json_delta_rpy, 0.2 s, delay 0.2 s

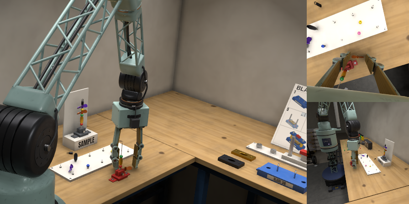R 752 308 33, 0 1 -100, 89 -45 0, 66. Base. Camera -582 -853 940, 74 58 -34, 64 -76 9

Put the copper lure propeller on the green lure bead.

{"arm": {"position": {"x": -0.9, "y": 0.0, "z": -1.1}}}
